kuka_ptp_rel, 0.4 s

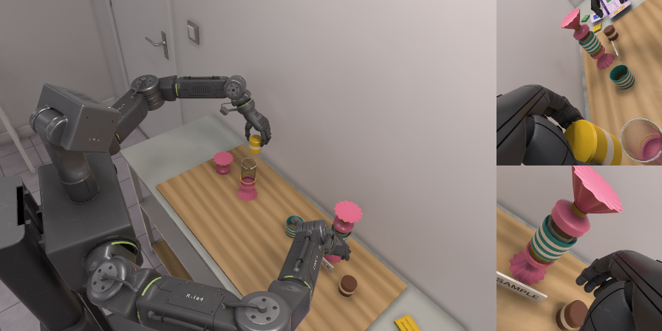R joints 112 50 -123 97 70 -49 58, 605 -259 163, -1 0 -100, 100 -3 -1, 64, tips 13 1 105, 18 78 105, 3 78 105, -10 78 102, -23 79 90. L joints 99 47 -90 80 110 -63 -27, 602 188 251, 1 1 -100, -53 85 0, 41, tips 13 -12 105, 18 -65 105, 3 -65 105, -10 -58 102, -23 -60 92. Torso joints 716. Base. Camera 134 -605 1016, 35 63 -69, 89 -45 4

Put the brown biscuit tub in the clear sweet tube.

R: PTP_REL {A1 -9.35, A2 -3.59, A3 1.78, A4 -16.81, A5 6.34, A6 8.10, A7 -12.29}
L: PTP_REL {A1 -0.23, A2 2.23, A3 -1.60, A4 7.71, A5 -2.96, A6 3.39, A7 5.51}
L: GRIP(25.8)
